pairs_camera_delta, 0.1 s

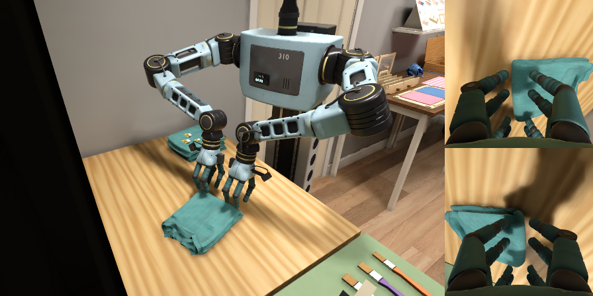R -49 124 971, -9 94 32, 61 -20 77, 31, tips 18 -24 131, 19 24 131, -19 24 131, -19 -24 131. L 45 159 908, -16 92 36, -58 21 -79, 31, tips 18 24 131, 19 -24 131, -19 -24 131, -19 24 131. Base. Camera 651, 0 -87 -50

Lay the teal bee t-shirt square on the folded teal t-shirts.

R: position x=+0 y=+1 z=+0 grip=+1 thumb thumb_x=+0 thumb_y=+0 thumb_z=+0 index index_x=+0 index_y=+0 index_z=+0 middle middle_x=+0 middle_y=+0 middle_z=+0 ring ring_x=+0 ring_y=+0 ring_z=+0 | L: position x=-1 y=+3 z=+1 grip=+1 thumb thumb_x=+0 thumb_y=+0 thumb_z=+0 index index_x=+0 index_y=+0 index_z=+0 middle middle_x=+0 middle_y=+0 middle_z=+0 ring ring_x=+0 ring_y=+0 ring_z=+0 | base forward=+0 left=+0 turn_left=+0.0
